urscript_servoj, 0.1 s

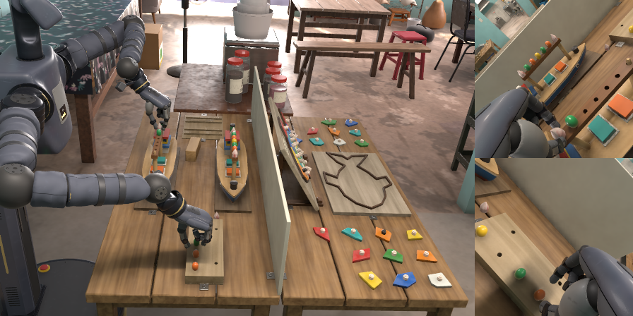R joints 80 82 -93 103 77 -42 15, 522 -428 80, 0 0 -100, 98 18 0, 16, tips 15 25 124, 16 68 126, 7 43 74, -10 40 66, -21 39 60. L joints 108 44 -105 139 56 -72 84, 418 84 180, 6 0 -100, -94 33 -5, 3, tips 16 -34 124, 16 -59 125, 7 -45 63, -10 -43 56, -22 -42 51. Torso joints 653. Camera 467 -1463 914, 13 87 -48, 99 -11 6
servoj([1.3972, 1.4381, -1.6208, 1.7912, 1.3360, -0.7305, 0.2655]) # right
rq_move(212) # right
set_thumb([0.015, 0.025, 0.124]) # right
set_index([0.016, 0.068, 0.126]) # right
set_middle([0.007, 0.043, 0.074]) # right
set_ring([-0.010, 0.040, 0.066]) # right
set_little([-0.021, 0.039, 0.060]) # right
servoj([1.8824, 0.7623, -1.8248, 2.4314, 0.9794, -1.2550, 1.4697]) # left
rq_move(246) # left
set_thumb([0.016, -0.034, 0.124]) # left
set_index([0.016, -0.059, 0.125]) # left
set_middle([0.007, -0.045, 0.063]) # left
set_ring([-0.010, -0.043, 0.056]) # left
set_little([-0.022, -0.042, 0.051]) # left
set_torso([0.653])

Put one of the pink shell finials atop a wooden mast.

set_middle([0.007, 0.043, 0.073]) # right
servoj([1.8698, 0.7608, -1.8319, 2.4310, 0.9611, -1.2534, 1.4749]) # left
rq_move(255) # left
set_thumb([0.018, -0.050, 0.118]) # left
set_index([0.019, -0.043, 0.119]) # left
